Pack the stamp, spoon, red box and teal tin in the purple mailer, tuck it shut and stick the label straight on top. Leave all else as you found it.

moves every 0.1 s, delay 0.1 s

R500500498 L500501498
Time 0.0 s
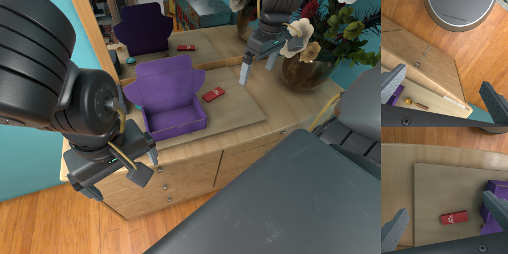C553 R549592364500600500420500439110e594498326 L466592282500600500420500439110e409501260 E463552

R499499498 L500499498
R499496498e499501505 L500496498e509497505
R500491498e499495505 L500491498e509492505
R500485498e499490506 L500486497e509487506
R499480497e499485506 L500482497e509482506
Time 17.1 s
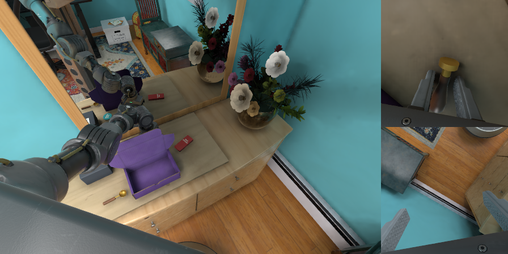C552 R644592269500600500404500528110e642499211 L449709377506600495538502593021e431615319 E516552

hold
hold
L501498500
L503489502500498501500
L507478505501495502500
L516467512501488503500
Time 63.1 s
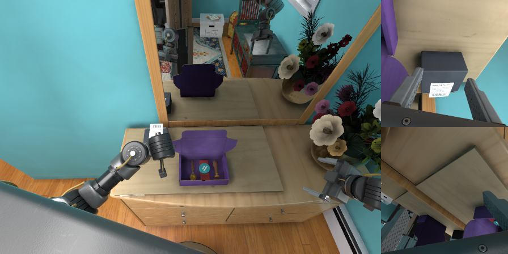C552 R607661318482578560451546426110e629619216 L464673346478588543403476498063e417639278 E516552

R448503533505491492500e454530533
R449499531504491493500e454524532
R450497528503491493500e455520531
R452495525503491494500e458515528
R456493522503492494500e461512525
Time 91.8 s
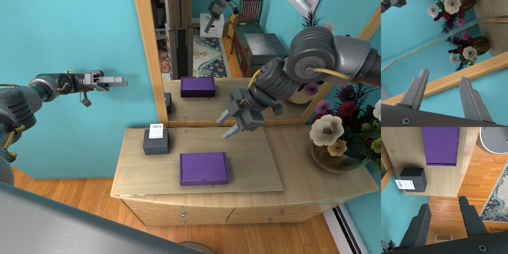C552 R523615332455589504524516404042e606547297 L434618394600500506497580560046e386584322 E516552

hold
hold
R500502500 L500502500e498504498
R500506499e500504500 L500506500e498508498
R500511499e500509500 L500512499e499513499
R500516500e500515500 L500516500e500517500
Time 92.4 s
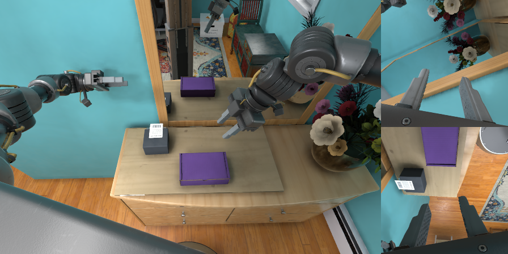C552 R523615332455589504524516404042e606547297 L434618394600500505496580560046e385584321 E516552

R500521501e500521500 L500521500e500521500
R500525500e500525500 L500525500e501524500
R500528500e500526500 L500528500e504526502
R500528499e500526500 L500527500e504526501
R500524500e500523500 L500522500e501523500
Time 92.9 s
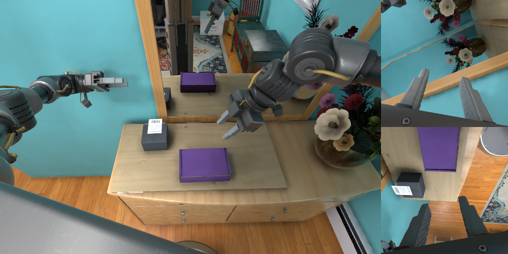C552 R523616332455589504524516404042e606547297 L434619394600500506496580560046e386585321 E516552

R501520500e501521500 L500520500e499521500
R501521500e501522500 L500521500e499522500
R500523499e501523500 L500523500e500524500
R500523500e500523500 L500523500e501523500
R500521500e500521500 L500521500e500521500
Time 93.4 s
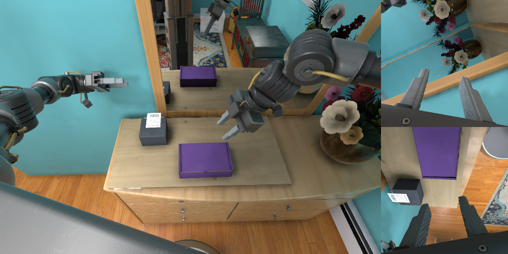C552 R523617332455589504524516404042e606547297 L434619394600500506497580560046e386585322 E516552

R500521500e500521500 L500521500e500521500
R500521499e500521500 L500521499e499521500
R500521499e500521500 L500521499e499521500
R500522500e500522500 L500521500e500522500
R500522500e500522500 L500521500e500522500
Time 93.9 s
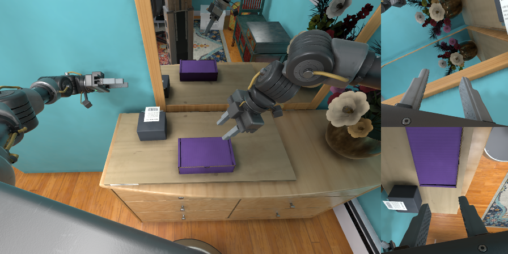C552 R523617332455589504524516404042e606547297 L434620394600500506497580560046e386585322 E516552

R500521500e500521500 L500521500e500521500
R500521500e501521500 L500521500e500521500
R501521500e501521500 L500521500e500521500
R501521500e501522500 L501521500e500521500
R500520500e501521500 L500520500e499521500
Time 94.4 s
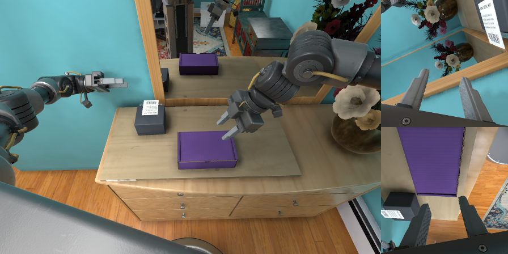C552 R523617332455589504524516404042e606547297 L434620394600500506496580560046e387585322 E516552

R500522499e500523500 L500522500e499523500
R500523500e500523500 L500523500e500524500
R500524500e500524500 L500524500e500524500
R500523500e500523500 L500523499e500523500
R500522499e500522500 L500522499e500522500
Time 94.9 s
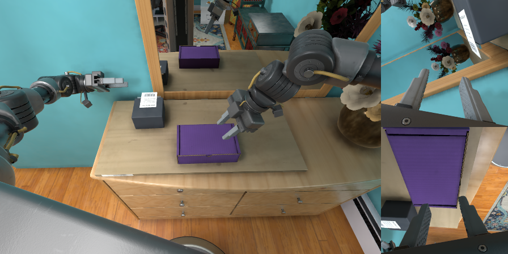C552 R523617332455589504524516404042e606547297 L434620394600500506497580560046e387585322 E516552

R500518500e500519500 L500518500e498519499
R500514500e500517500 L500514500e495518499
R500509500 L500509500e496512499
hold
hold
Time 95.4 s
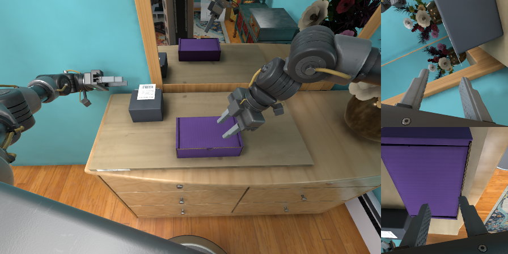C552 R523615332455589504524516404042e606546297 L434618394600500506497580560046e385584321 E516552

hold
hold
hold
L508505501
L517509501
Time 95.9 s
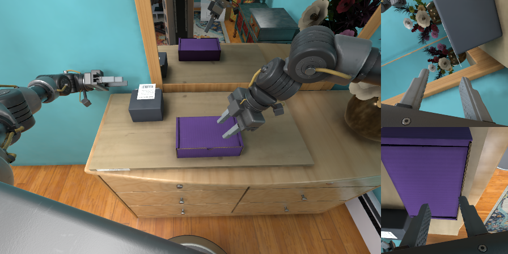C552 R523615332455589504524516404042e606546297 L434618394600500506497580560046e385584321 E516552

L524510502
L526508502
L527505501
L526503501
L521501501
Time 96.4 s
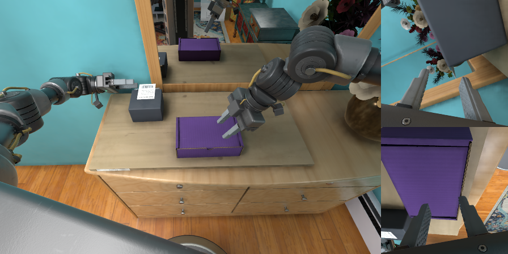C552 R523615332455589504524516404042e606546297 L445622395600500505497580560046e389587322 E516552

L516500501
L509500500
hold
hold
hold
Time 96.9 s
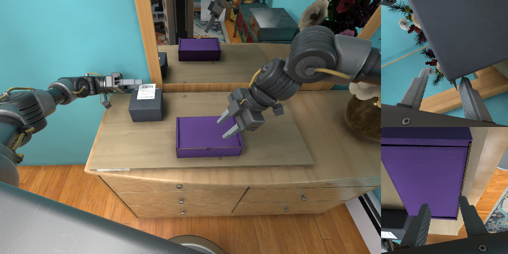C552 R523615332455589504524516404042e606546297 L452622395600500506497580560046e390587323 E516552

R500500500500500500495 L500500500500500500495
hold
R500500500500500500495 L500500500500500500495
R500500500500500500495 L500500500500500500495
hold
R500500500500500500495 L501500500500500500495
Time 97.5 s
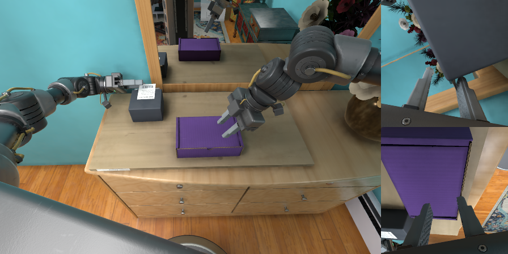C552 R523615332455589504524516404036e606546297 L452622395600500506497580560036e390587323 E516552

R500500499500500500495
R500500499 L501500498500500500495
R501500499500500500495
L501500497499501500495
R501499499500500500495
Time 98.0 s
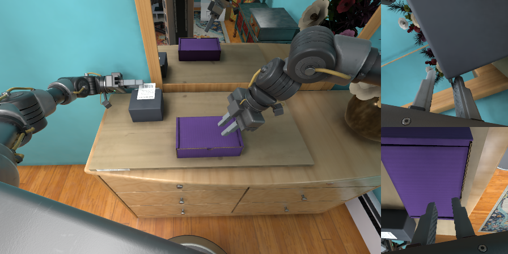C552 R523615332455589504524516404022e606546297 L452622395600500506496580560027e390587323 E516552

R500499499 L501500497499501500495
R500499499500500500495
L500500498500500500495
R500500500500500500496
L500500500500500500496
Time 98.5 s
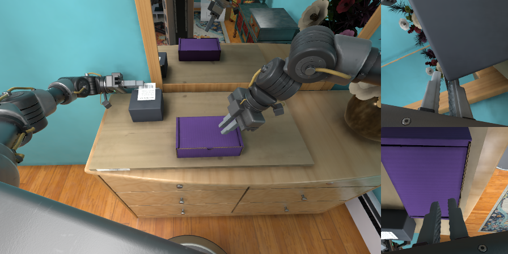C552 R523615332455589504524516404012e606546297 L452622395600500505497580560013e390587323 E516552

R500500500500500500497
L500499500500500500497
R500500500
hold
L500499501501500500497
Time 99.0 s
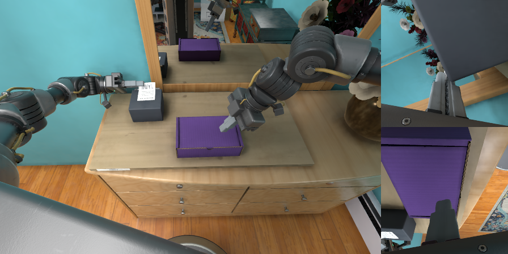C552 R523615332455589504524516404000e606546297 L452621395600500505497580560002e390587324 E516552

L500492500502500500500
L500485499503499500500
L500477493504499500500
L500473488504500500500
L500472485504500500500
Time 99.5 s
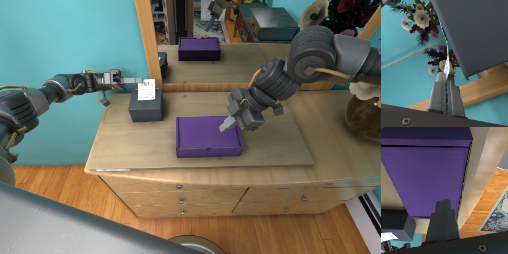C552 R523615332455589504524516404000e606546297 L452616394600500506497578562000e385585320 E516552

L507473482503500500500
L517475477502500500500
L529480472
L540488468502501500500
L546498465502501500500e494505491
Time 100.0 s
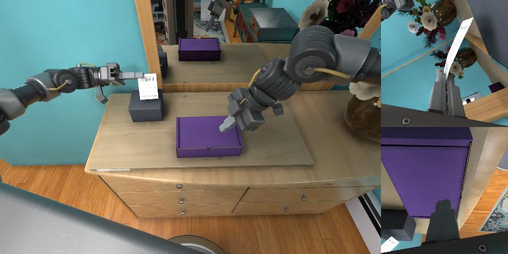C552 R523615332455589504524516404000e606546297 L458604384600500506497575566000e374581313 E516552

L547503464502501500500e498506495
L546505461502500500500
L544503460502500500500
L544502458503500500500
L543501459503501500500
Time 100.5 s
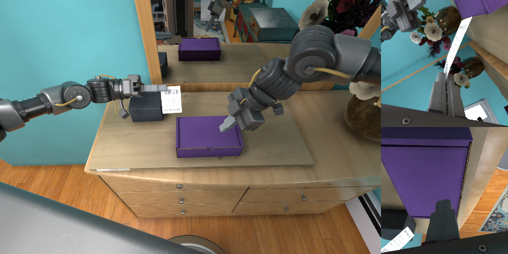C552 R523615332455589504524516404000e606546297 L481604365600500505497573568000e373585310 E516552

L543503458503501500500
L541504461
L536508466502500500500e514515504
L528512475
L517512485
